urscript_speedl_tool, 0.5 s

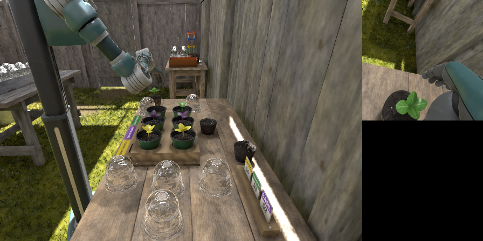R -172 339 1233, -1 100 1, 42 -1 91, 96, tips 15 -10 123, 21 103 125, 4 104 125, -13 104 122, -28 100 104. Base. Camera 470, 0 43 90, 100 1 0

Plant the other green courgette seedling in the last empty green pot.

speedl(in_tool([-0.001, -0.005, 0.112, 0.00, 0.00, 0.00]), a=5)
rq_move(13)
set_thumb([0.000, 0.015, 0.002])
set_index([0.000, -0.010, 0.002])
set_middle([0.000, -0.004, 0.001])
set_ring([0.000, -0.007, 0.000])
set_little([0.001, -0.010, 0.006])
set_base([0.000, 0.000, 0.000])
